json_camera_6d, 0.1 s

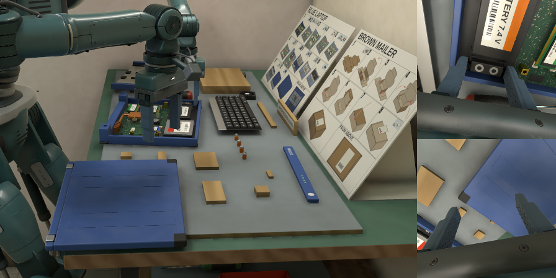R -91 -19 1066, -3 93 37, -52 30 -80, 78. L -68 -108 1522, -3 93 37, -100 -3 0, 53. Base. Camera 506, 3 -93 -37
{"right": {"position": [-0.091, -0.019, 1.066], "rotation": [0.853, 0.218, -0.474, -0.521, 0.304, -0.798], "gripper": 0.078}, "left": {"position": [-0.068, -0.108, 1.522], "rotation": [-0.016, 0.374, -0.927, -0.999, -0.035, 0.003], "gripper": 0.053}, "base": [0.000, 0.000, 0.000]}

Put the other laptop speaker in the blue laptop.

{"right": {"position": [-0.091, -0.019, 1.066], "rotation": [0.853, 0.218, -0.474, -0.521, 0.303, -0.798], "gripper": 0.078}, "left": {"position": [-0.068, -0.118, 1.518], "rotation": [-0.016, 0.375, -0.927, -0.999, -0.037, 0.002], "gripper": 0.058}, "base": [0.000, 0.000, 0.000]}
